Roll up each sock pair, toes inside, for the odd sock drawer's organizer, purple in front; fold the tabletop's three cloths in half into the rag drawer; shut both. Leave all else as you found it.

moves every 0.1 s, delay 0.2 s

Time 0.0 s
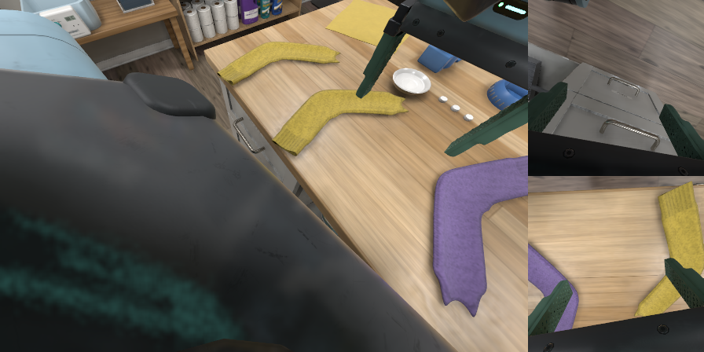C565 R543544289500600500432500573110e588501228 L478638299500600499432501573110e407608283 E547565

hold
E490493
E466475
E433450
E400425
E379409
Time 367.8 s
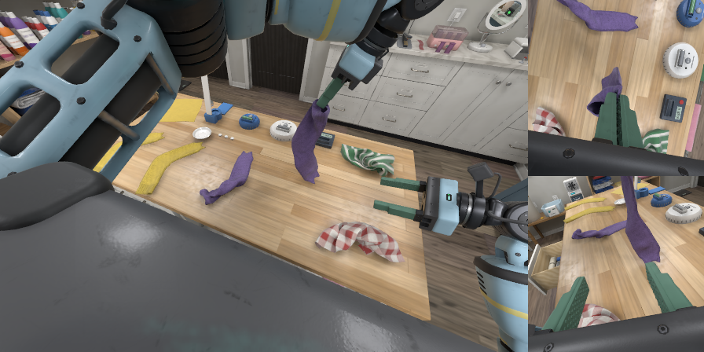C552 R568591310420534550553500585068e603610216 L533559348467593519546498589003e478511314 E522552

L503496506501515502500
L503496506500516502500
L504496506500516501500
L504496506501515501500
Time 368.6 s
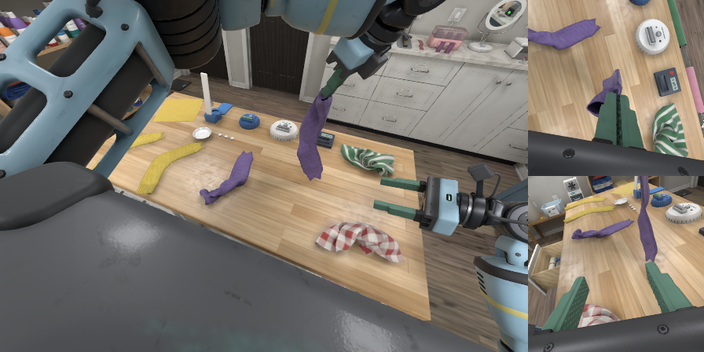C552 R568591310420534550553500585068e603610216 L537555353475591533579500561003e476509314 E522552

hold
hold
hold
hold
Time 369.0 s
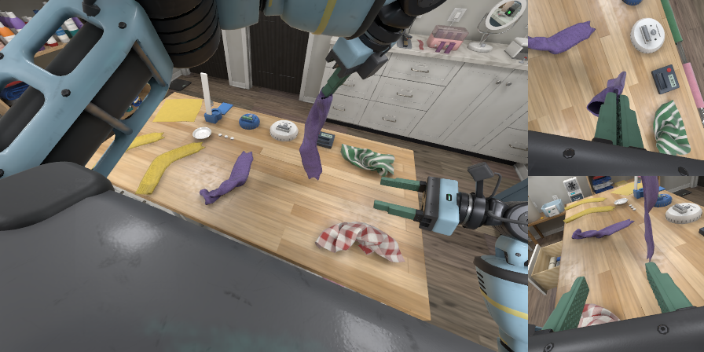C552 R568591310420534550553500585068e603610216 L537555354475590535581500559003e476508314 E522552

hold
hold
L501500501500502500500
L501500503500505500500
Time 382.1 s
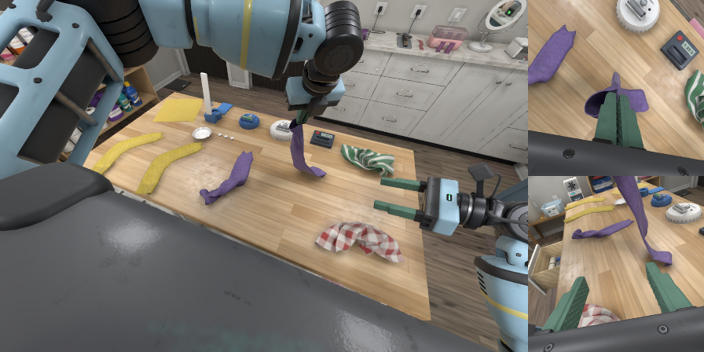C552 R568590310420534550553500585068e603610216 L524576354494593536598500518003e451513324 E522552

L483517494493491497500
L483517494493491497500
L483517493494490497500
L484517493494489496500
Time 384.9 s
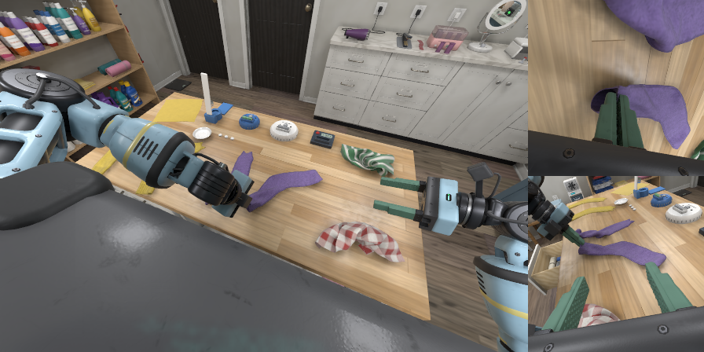C552 R568591310420534550553500585068e603610216 L487627321525590536552456574003e405547323 E522552

L494508493503500498500
L496505495502500498500
hold
hold
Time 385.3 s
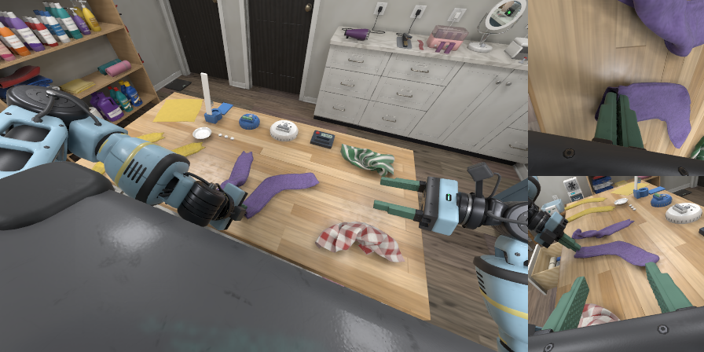C552 R568591310420534550553500585068e603610216 L484631317528587541550450571003e402552321 E522552

hold
L500500500500500500510
L500500500500500500504
L500500500500500500510
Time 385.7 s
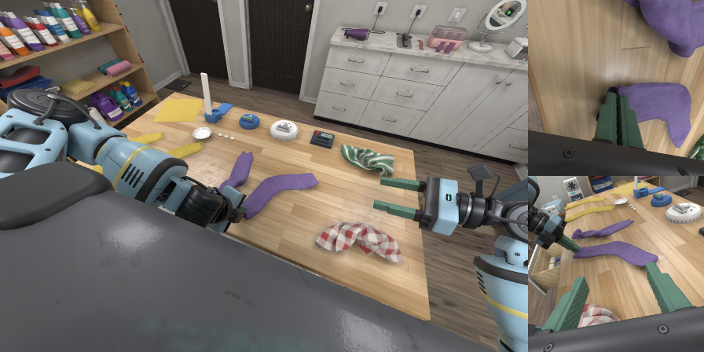C552 R568591310420534550553500585068e603610216 L483631317529586541549450571003e402552321 E522552

hold
L500499499499500501514
L499496498497500502500e503492503
L498492497494499504503
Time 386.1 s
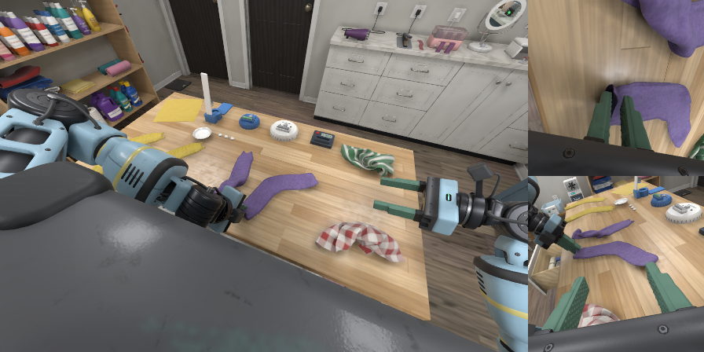C552 R568591310420534550553500585068e603610216 L483631317528587540550451571020e402552321 E522552

L496489495490498506500
L496486497488497507500
L496486503487496508500
L496486512488495507500
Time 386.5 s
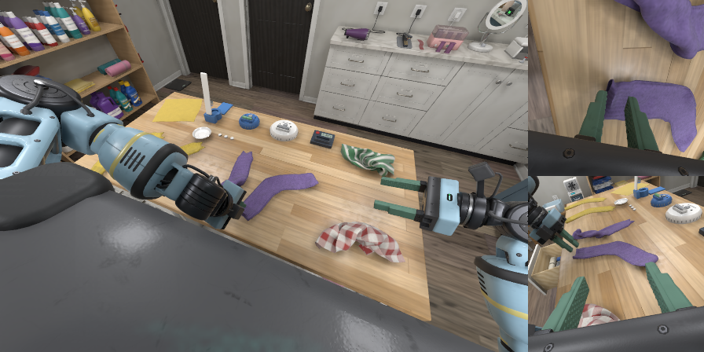C552 R568590310420534550553500585068e603610216 L482626315520593530551464578023e403545322 E522552

L496487526490495505500
L496488537492494504500
L497489545493493503500e502487500
L498490547494493503503e506489502
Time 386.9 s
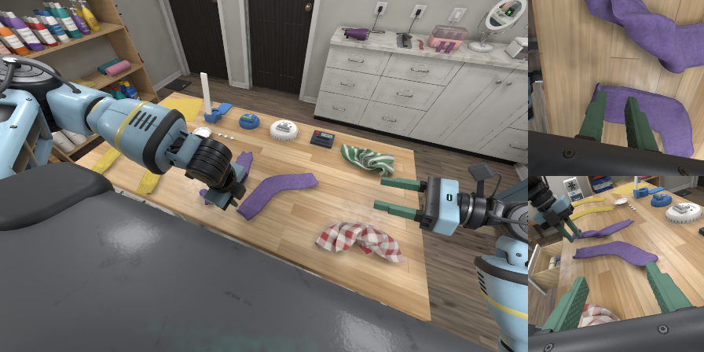C552 R568590310420534550553500585068e603610216 L480620326510598516547481586023e403538322 E522552

L498490547495493503500e509493503
L497489547495493503500e511495504
L497490547494493503500e515497506
L498491547494493503500e518500507
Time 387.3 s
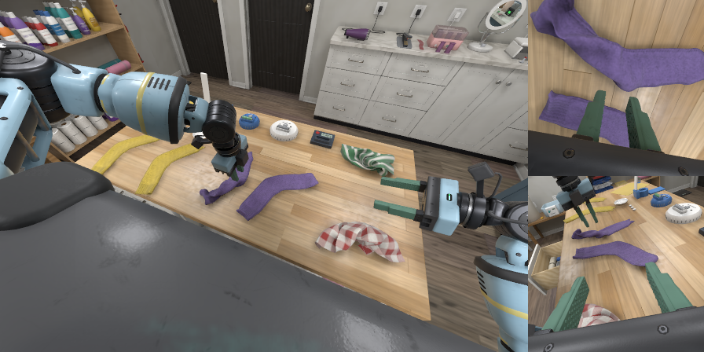C552 R568590310420534550553500585068e603610216 L479617344505599509539489592026e405535323 E522552

L499493547496493502500e521502508
L500498546497495502500e526504509
L503505543498497502500e529509509
L505507538e527510507
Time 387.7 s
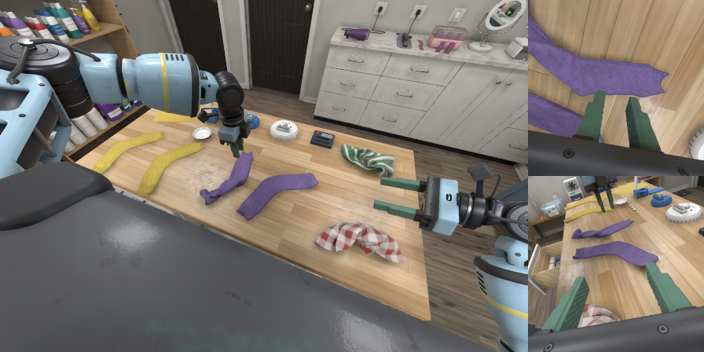C552 R568591310420534550553500585068e603610216 L479613364501600501529498596026e413534326 E522552

L503509527500499500500e520509505
L502506517
hold
hold
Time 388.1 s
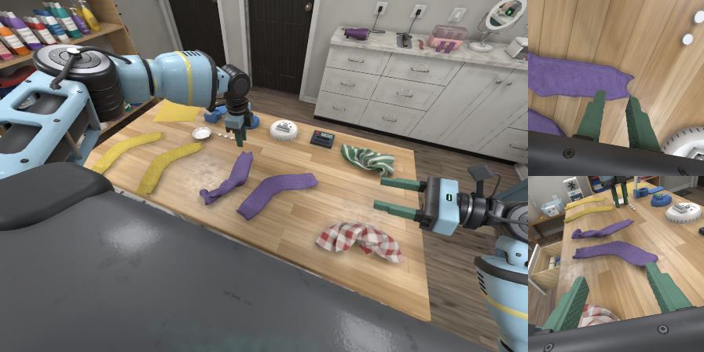C552 R568590310420534550553500585068e603610215 L480616379500600499527501596026e425539329 E522552

hold
hold
L501507501
L502515501500499500500
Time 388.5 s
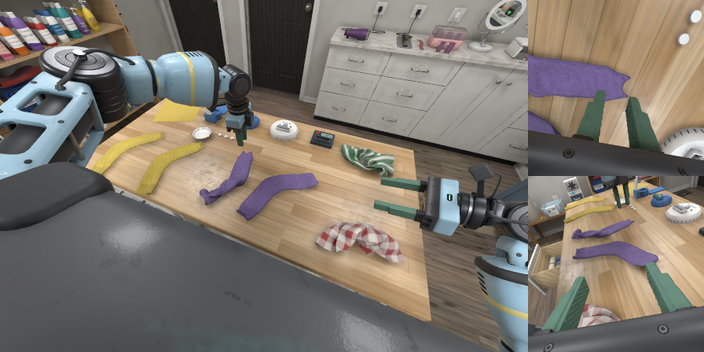C552 R568590310420534550553500585068e603610216 L480616379500600500527500596026e425539329 E522552

L504524500500498500500
L505528500500498500500
L504525500500498500500
L502519500
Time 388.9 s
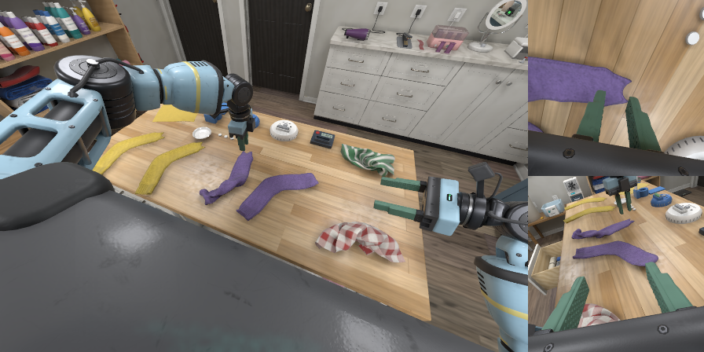C552 R568590310420534550553500585068e603610216 L482626379500600500525500597026e428544330 E522552

L500514501
L500511500
L500507500
L500504500
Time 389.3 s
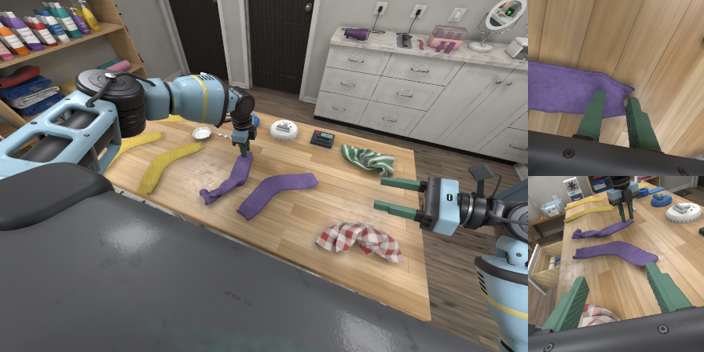C552 R568590310420534550553500585068e603610216 L482632379500600500524500597026e430548330 E522552

hold
L500501500500500500492
hold
L499501500500500500490
